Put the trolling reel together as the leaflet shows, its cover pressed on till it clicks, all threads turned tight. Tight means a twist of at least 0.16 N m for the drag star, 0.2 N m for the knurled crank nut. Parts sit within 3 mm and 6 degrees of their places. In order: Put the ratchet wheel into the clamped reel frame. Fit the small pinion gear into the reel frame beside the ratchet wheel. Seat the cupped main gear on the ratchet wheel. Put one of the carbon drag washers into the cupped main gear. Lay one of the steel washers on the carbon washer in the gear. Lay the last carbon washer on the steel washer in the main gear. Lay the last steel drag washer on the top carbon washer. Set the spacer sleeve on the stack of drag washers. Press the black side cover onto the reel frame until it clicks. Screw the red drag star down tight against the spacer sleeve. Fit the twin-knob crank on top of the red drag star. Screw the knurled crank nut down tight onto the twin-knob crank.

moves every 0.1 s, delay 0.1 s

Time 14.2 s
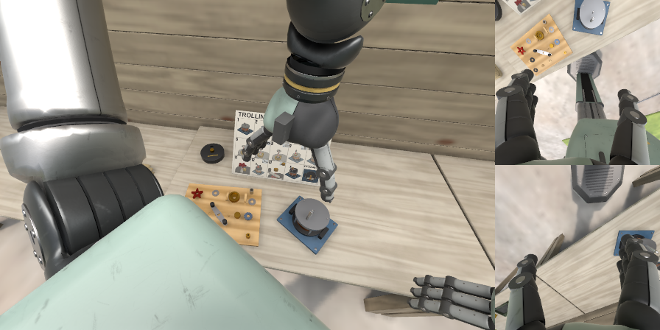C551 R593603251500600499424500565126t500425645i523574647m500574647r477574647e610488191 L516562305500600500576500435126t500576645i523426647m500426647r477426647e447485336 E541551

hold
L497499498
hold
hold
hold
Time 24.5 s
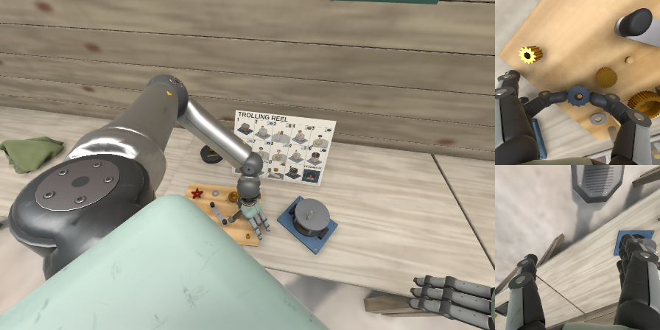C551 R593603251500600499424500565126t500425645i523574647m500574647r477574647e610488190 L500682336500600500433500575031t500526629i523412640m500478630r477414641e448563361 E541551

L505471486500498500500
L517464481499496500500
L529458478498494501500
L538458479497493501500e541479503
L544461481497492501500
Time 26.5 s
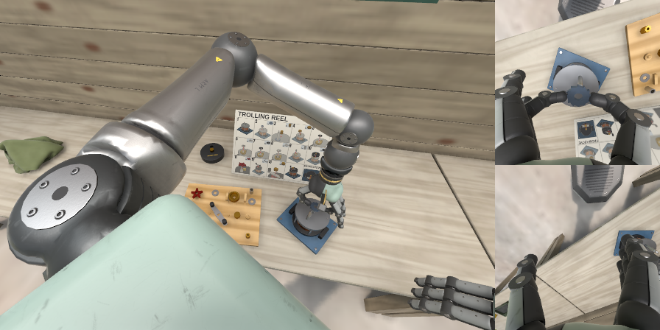C551 R592602251500600499424500565126t500425645i523574647m500574647r477574647e609488190 L553640325498599488412504547031t500526629i523417642m500478630r477418643e491540356 E541551

hold
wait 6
L498501500502500500500
L498503501504500500500
L499504501505500500500
L499505501505500500500
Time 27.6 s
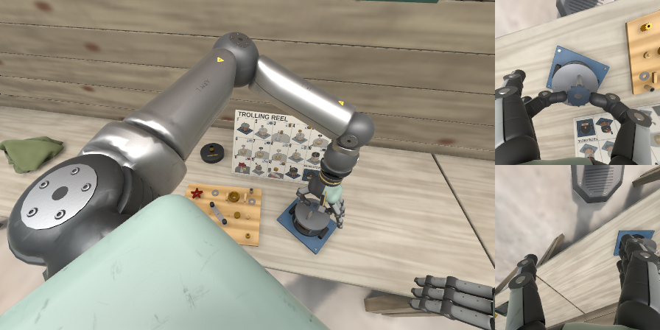C551 R592602251500600499424500565126t500425645i523574647m500574647r477574647e609488190 L553641326498600491412502547031t500526629i523417642m500478630r477418643e492540356 E541551

L498506501504500500500
L498507500503500500500
L498506500
L499505500
hold
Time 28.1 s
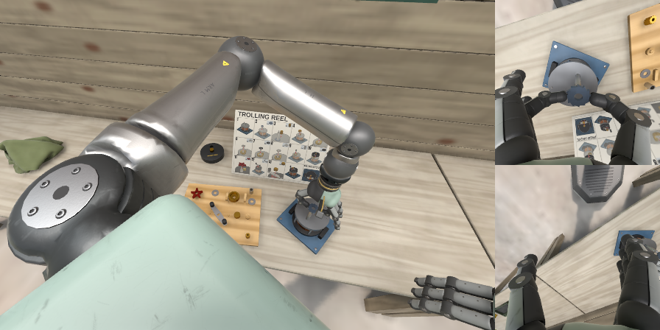C551 R592602251500600499424500565126t500425645i523574647m500574647r477574647e609488190 L553644326497600497412499547031t500526629i523417642m500478630r477418643e494541355 E541551

hold
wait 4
L498500500
L498502500501500500500
L499504499
L499504499501500500500
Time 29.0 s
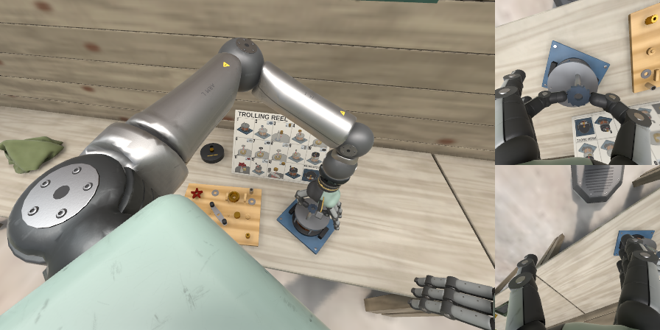C551 R592602251500600499424500565126t500425645i523574647m500574647r477574647e609488190 L553646326497600497412499547031t500526629i523417642m500478630r477418643e495542355 E541551

L499504500
L499505500
L499505499
L499505499
L499505500
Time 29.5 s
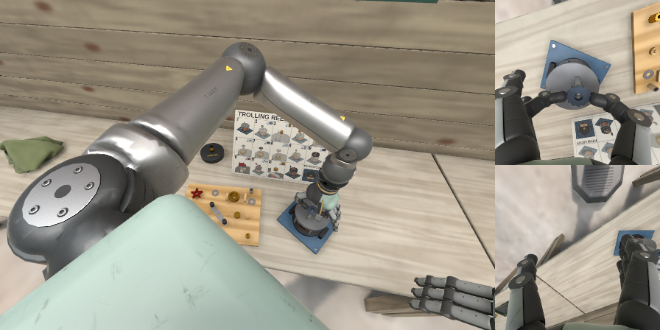C551 R592602251500600499424500565126t500425645i523574647m500574647r477574647e609488190 L553648326497600498412499547031t500526629i523417642m500478630r477418643e496544354 E541551

L499505500
L498505500
L498505499
L499504500
L499504500
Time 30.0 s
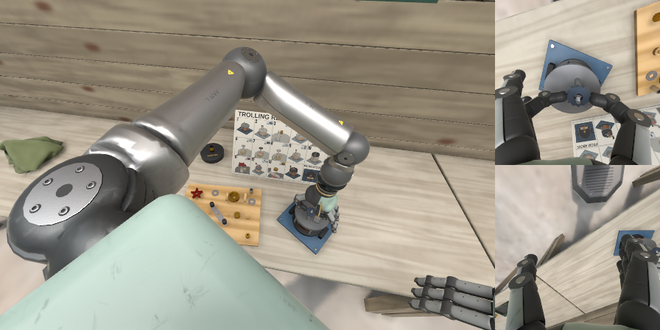C551 R592602251500600499424500565126t500425645i523574647m500574647r477574647e609488190 L553652326497600498412499547031t500526629i523417642m500478630r477418643e496546354 E541551

L499505500
L499505499
L499505499
L499505499
L499505500
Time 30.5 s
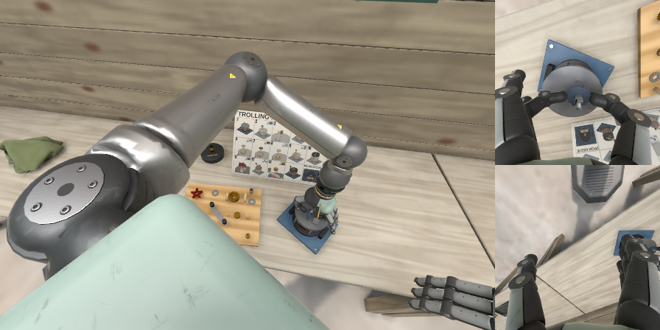C551 R592602251500600499424500565126t500425645i523574647m500574647r477574647e609488190 L553655326497600498412499547031t500526629i523417642m500478630r477418643e497548354 E541551

L499504500
L499504500
L499505500
L499505500
L498505500
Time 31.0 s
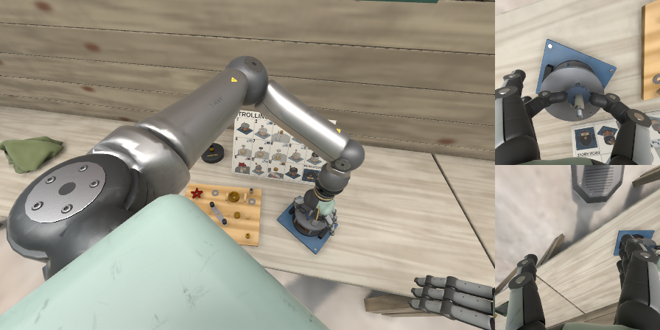C551 R592602251500600499424500565126t500425645i523574647m500574647r477574647e609488190 L553658326497600498412499547031t500526629i523417642m500478630r477418643e497550354 E541551

L498505499e501502499
L499505499e504502498
L500504499e504503498
L499505499e501504499
L499505500e501502499
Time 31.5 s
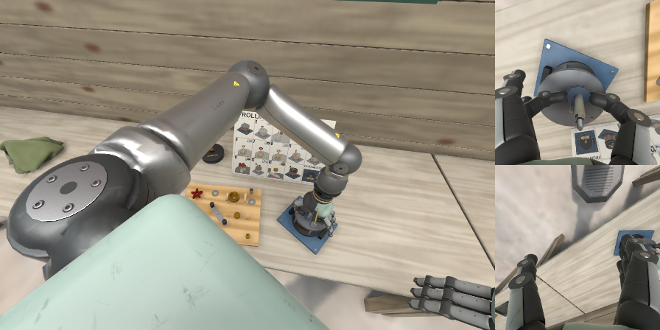C551 R592603251500600499424500565126t500425645i523574647m500574647r477574647e610488190 L553661326497600498412498547031t500526629i523417642m500478630r477418643e498552353 E541551

L499504500
L499504500
L499503500
L499502500t500498499m500503499
Lt500499500m500501500
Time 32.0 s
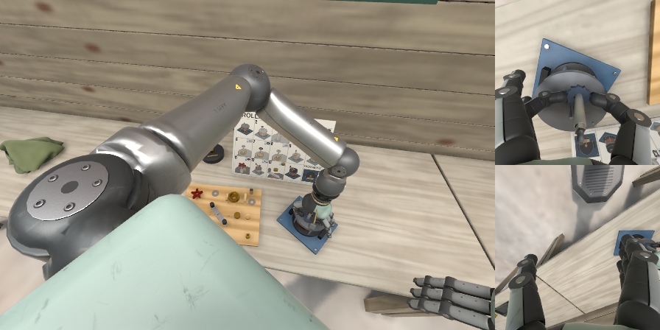C551 R592603251500600499424500565126t500425645i523574647m500574647r477574647e610488191 L553664326497600498412499547031t500526629i523417642m500478630r477418643e498553353 E541551

L499500499t500501500m500499500
Lt500501500
Lt500502500m500499500
Lm500499500
Lt500506500i500499499m500495500r500499499
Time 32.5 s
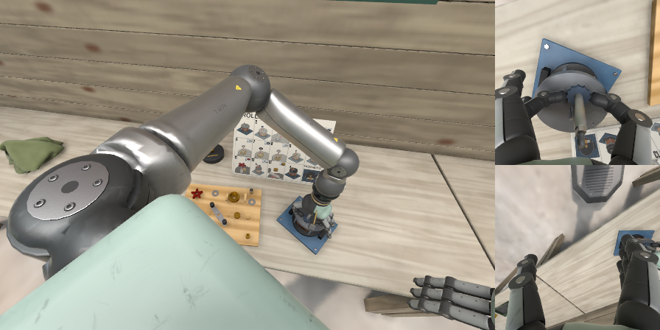C551 R592603251500600499424500565126t500425645i523574647m500574647r477574647e610488191 L553665326497600498412499547034t500528629i523417642m500476630r477418643e499553353 E541551

Lt500504500i500490494m500494500r500490494
Lt500503500i500486491r500487492
Li500485490r500485490
Lr500489492
Li500493495r500492494
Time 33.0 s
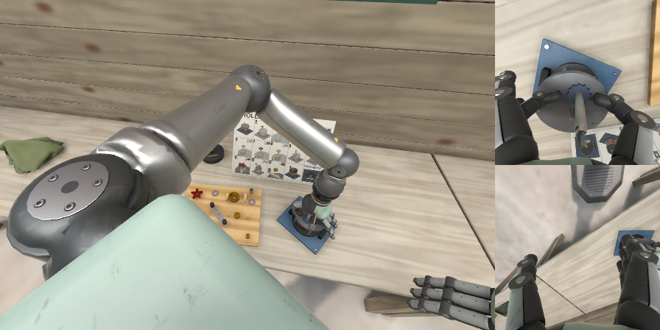C551 R592603251500600499424500565126t500425645i523574647m500574647r477574647e610488191 L553665326497600498412499547043t500532629i523405635m500471631r477406636e499553353 E541551

Lt500499500r500495496
hold
L498498500i500499499r500499499
L498496500
L499494500
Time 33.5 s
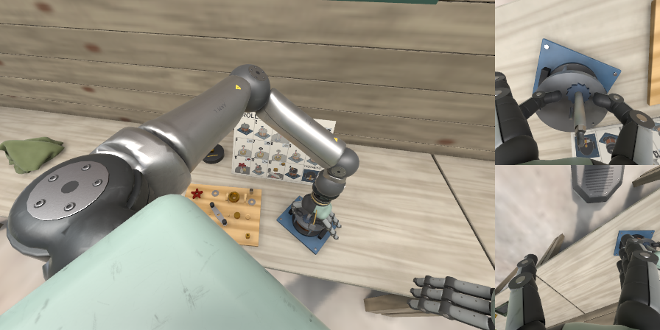C551 R592603251500600499424500565126t500425645i523574647m500574647r477574647e610488191 L553664326497600498412499547043t500531629i523398630m500470631r477398630e498553353 E541551

L499493500
L499493500r500498498
L499494499
L499494499
L499493500
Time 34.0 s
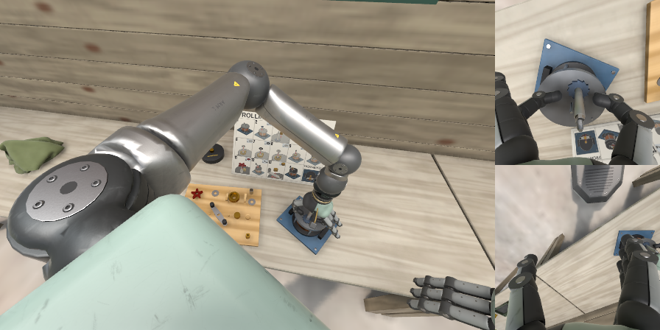C551 R592603251500600499424500565126t500425645i523574647m500574647r477574647e610488191 L553661326497600498412499547043t500531629i523398629m500470631r477399631e498552353 E541551

L498493500
L498495499
hold
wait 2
Lt500502502m500498502
Lt500511511m500489510
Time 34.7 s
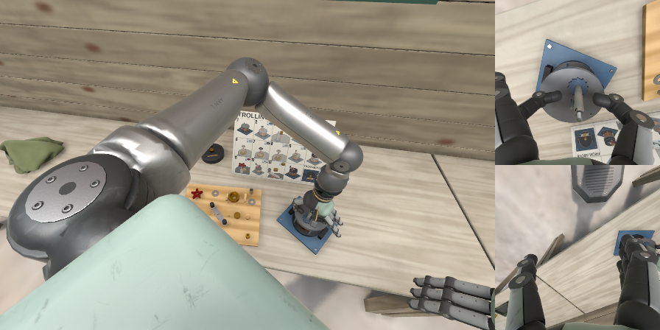C551 R592603251500600499424500565126t500425645i523574647m500574647r477574647e610488191 L553659326497600498412499547043t500531629i523398629m500470631r477399631e497550353 E541551

Lt500525517m500473516
Lt500538514m500467514
Lt500535507m500471507
Lt500522501m500480501
Lt500511498
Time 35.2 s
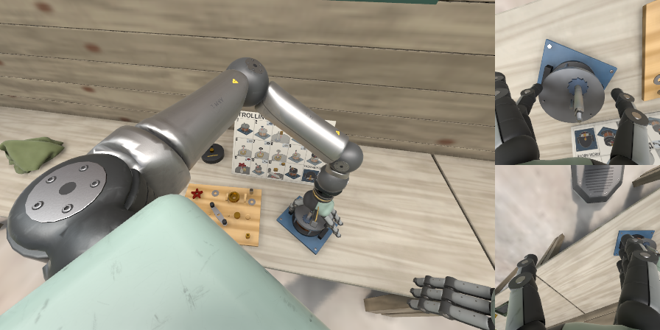C551 R592603251500600499424500565126t500425645i523574647m500574647r477574647e610488191 L553659326497600498412499547119t500569646i523398629m500433647r477399631e497550353 E541551

hold
hold
L499499497t500497500m500504500r500498498
L498499495t500494500m500507500
L495499491500499499500t500491500m500510500
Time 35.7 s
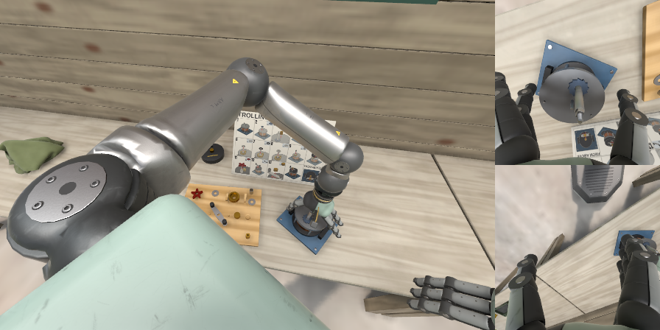C551 R592603251500600499424500565126t500425645i523574647m500574647r477574647e610488190 L553659325497600498412499547126t500573645i523398629m500428647r477399631e498550353 E541551

L491499487500498499500t500489500m500510500r500498498
L485499485500498500500t500490500m500511500
L478499485500497500500t500492500m500510500
L473500487500496499500t500494499m500510499
L470501488500496499500t500494499m500510499e484502507
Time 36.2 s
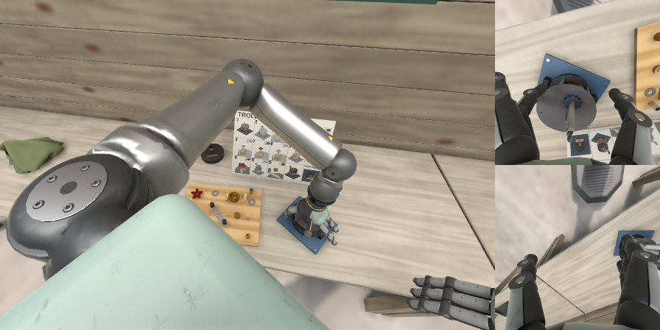C551 R592603251500600499424500565126t500425645i523574647m500574647r477574647e610488191 L546659319498600498410499543098t500560646i523398629m500444647r477400631e495551355 E541551

L468501489500496499500t500494500m500511500e483500507
L467501491500495499500t500493500m500511500
L467502492500495499500t500492500m500512500
L467503493500496499500t500491500m500512500
L467503494500496499500t500491500m500512500
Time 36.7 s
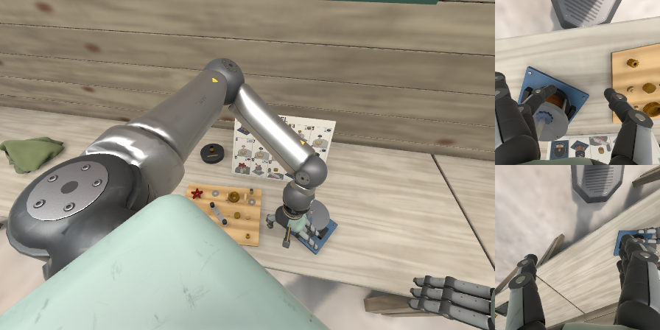C551 R592603251500600499424500565126t500425645i523574647m500574647r477574647e610488191 L529660313501600498407501535074t500551645i523398629m500460646r477400631e484553359 E541551

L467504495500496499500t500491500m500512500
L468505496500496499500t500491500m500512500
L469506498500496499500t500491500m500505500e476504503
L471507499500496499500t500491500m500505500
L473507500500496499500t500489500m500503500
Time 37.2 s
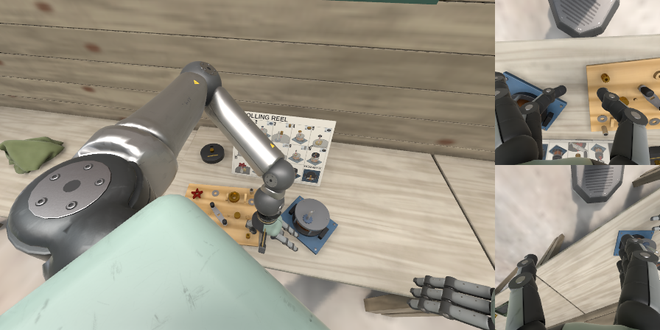C551 R592603251500600499424500565126t500425645i523574647m500574647r477574647e610488191 L513663312503600499404503528047t500540645i523398629m500475647r477400631e471556362 E541551

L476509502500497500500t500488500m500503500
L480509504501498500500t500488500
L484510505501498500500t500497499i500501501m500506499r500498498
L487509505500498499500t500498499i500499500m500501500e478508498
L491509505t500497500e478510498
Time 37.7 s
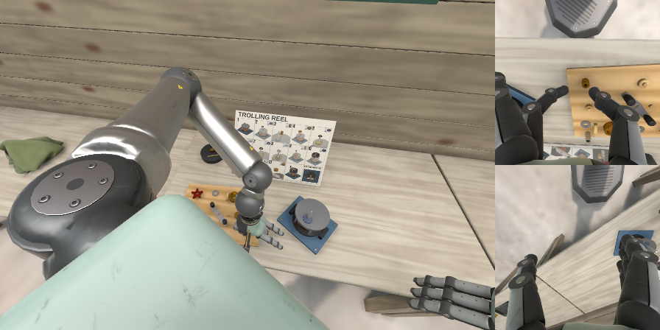C551 R593603251500600499424500565126t500425645i523574647m500574647r477574647e610488191 L502668313504600499403504523030t500527645i523398629m500479646r477400632e458559362 E541551

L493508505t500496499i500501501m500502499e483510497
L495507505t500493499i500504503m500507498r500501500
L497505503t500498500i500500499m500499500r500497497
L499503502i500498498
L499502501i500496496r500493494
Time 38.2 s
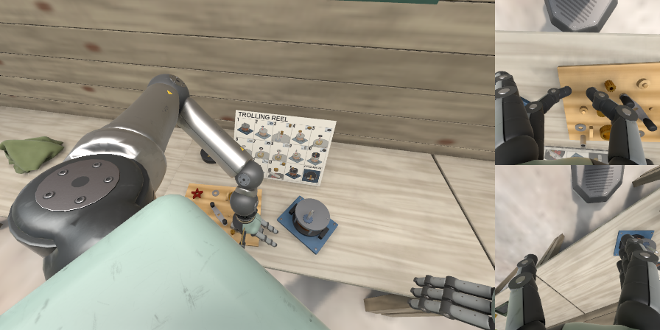C551 R593603251500600499424500565126t500425645i523574647m500574647r477574647e610488190 L499672316505600499403505523023t500523644i523402633m500482645r477403634e450563361 E541551

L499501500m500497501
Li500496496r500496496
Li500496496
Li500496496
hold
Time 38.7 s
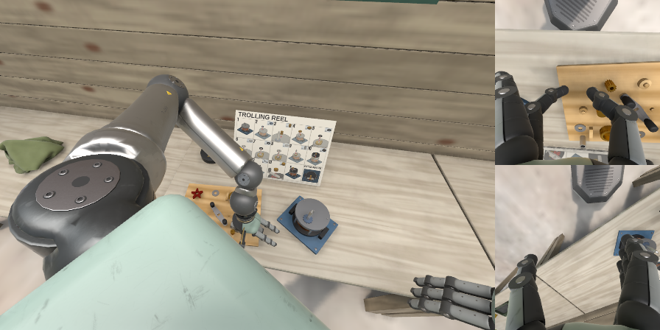C551 R593603251500600499424500565126t500425645i523574647m500574647r477574647e610488191 L499672316504600499403505523028t500524645i523401633m500478647r477398629e449563361 E541551

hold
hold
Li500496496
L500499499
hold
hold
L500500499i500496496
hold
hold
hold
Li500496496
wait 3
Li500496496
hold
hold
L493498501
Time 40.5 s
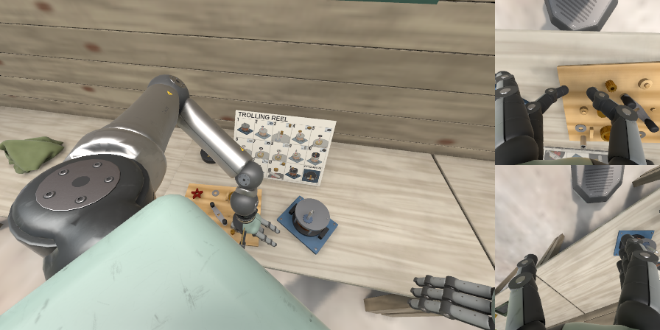C551 R593603251500600499424500565126t500425645i523574647m500574647r477574647e610488191 L499672316504600499403505523028t500524645i523403634m500478647r477397629e449563361 E541551

L486497503
L477496505500499500500i500496497
L472495506
L473497505e461499490
L478499505i500496496e466502489
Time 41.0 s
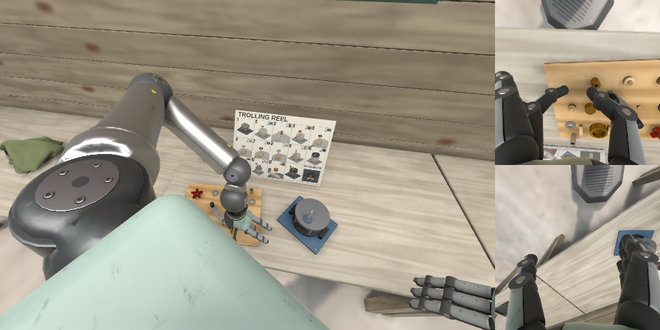C551 R593603251500600499424500565126t500425645i523574647m500574647r477574647e610488190 L491671318504600499403505522028t500524645i523402633m500478647r477397629e437561359 E541551

L486501503
L494502501i500496497
L497502500
hold
Li500499499
